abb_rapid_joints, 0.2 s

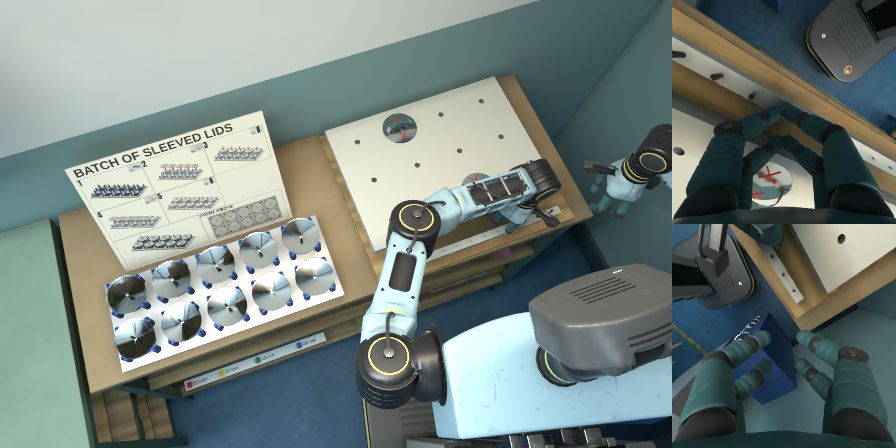R joints 43 69 -37 122 81 -105 65, 398 -301 1006, 0 0 -100, 94 -35 0, 25, tips 18 -21 131, 19 21 131, -19 21 131, -19 -21 131. L joints 72 -13 -94 60 74 -81 30, 422 -137 864, 0 0 -100, -70 71 0, 0, tips 19 6 131, 19 -10 131, -19 -6 131, -19 4 131. Torso joints 733. Base. Camera 0 321 2057, 35 -4 -93, -10 -99 0
T_ROB_R: MoveAbsJ [43.0,68.8,-36.5,121.9,81.0,-105.1,65.2], vmax, fine, tool0;
T_ROB_R: g_MoveTo 25.3;
T_ROB_R: Set_thumb [18.2,-20.7,130.7];
T_ROB_R: Set_index [18.6,20.8,130.8];
T_ROB_R: Set_middle [-18.6,20.6,131.5];
T_ROB_R: Set_ring [-18.6,-20.6,130.8];
T_ROB_L: MoveAbsJ [71.7,-13.0,-94.0,60.4,74.3,-81.3,29.8], vmax, fine, tool0;
T_ROB_L: g_MoveTo 0.0;
T_ROB_L: Set_thumb [18.8,6.4,131.1];
T_ROB_L: Set_index [18.6,-9.5,131.0];
T_ROB_L: Set_middle [-18.6,-6.4,130.5];
T_ROB_L: Set_ring [-18.6,4.2,130.6];
Set_torso [732.8];
Set_base [0.0,0.0,0.0];

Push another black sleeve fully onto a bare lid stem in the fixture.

T_ROB_R: g_MoveTo 25.6;
T_ROB_R: Set_thumb [18.6,-20.6,130.8];
T_ROB_R: Set_index [18.6,21.0,130.8];
T_ROB_R: Set_middle [-18.6,20.5,131.5];
T_ROB_R: Set_ring [-18.6,-20.9,130.9];
T_ROB_L: MoveAbsJ [72.9,-12.4,-93.1,62.0,74.8,-82.7,30.5], vmax, fine, tool0;
T_ROB_L: g_MoveTo 0.3;
T_ROB_L: Set_thumb [18.8,-6.9,124.9];
T_ROB_L: Set_index [18.6,10.2,121.2];
T_ROB_L: Set_middle [-18.6,11.0,121.4];
T_ROB_L: Set_ring [-18.6,-14.0,120.6];
